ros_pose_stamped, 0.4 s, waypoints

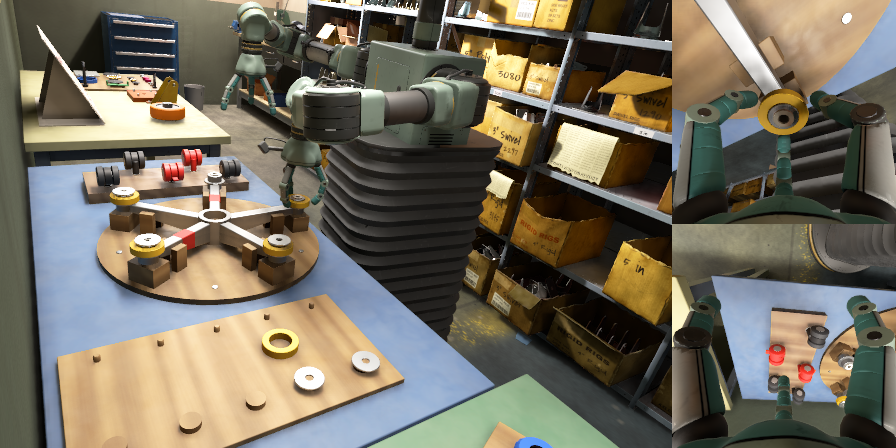R 365 -360 221, 0 0 -100, 29 96 0, 142, tips 0 -82 147, 71 41 147, -71 41 147. L 339 49 93, 0 0 -100, 14 -99 0, 67, tips 0 42 147, 36 -21 146, -36 -21 147. Base. Camera 710 1035 523, -40 -81 -42, -91 39 12
right_pose: {position: {x: 0.3645, y: -0.3603, z: 0.2211}, orientation: {x: -0.148, y: -0.989, z: 0.000, w: 0.000}}
right_gripper: {position: 0.1421}
right_thumb: {thumb_x: 0.0000, thumb_y: -0.0818, thumb_z: 0.1467}
right_index: {index_x: 0.0707, index_y: 0.0408, index_z: 0.1467}
right_middle: {middle_x: -0.0707, middle_y: 0.0408, middle_z: 0.1467}
left_pose: {position: {x: 0.3385, y: 0.0495, z: 0.0925}, orientation: {x: 0.998, y: 0.069, z: 0.002, w: 0.001}}
left_gripper: {position: 0.0673}
left_thumb: {thumb_x: 0.0000, thumb_y: 0.0416, thumb_z: 0.1466}
left_index: {index_x: 0.0359, index_y: -0.0208, index_z: 0.1462}
left_middle: {middle_x: -0.0363, middle_y: -0.0209, middle_z: 0.1465}
base: {forward: 0.0000, left: 0.0000, turn_left: 0.000}

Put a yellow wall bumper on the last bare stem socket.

left_pose: {position: {x: 0.3484, y: 0.0737, z: 0.1324}, orientation: {x: 0.998, y: 0.069, z: -0.002, w: 0.001}}
left_gripper: {position: 0.0707}
left_thumb: {thumb_x: 0.0000, thumb_y: 0.0436, thumb_z: 0.1466}
left_index: {index_x: 0.0378, index_y: -0.0218, index_z: 0.1462}
left_middle: {middle_x: -0.0366, middle_y: -0.0211, middle_z: 0.1465}
base: {forward: 0.0001, left: -0.0001, turn_left: 0.001}
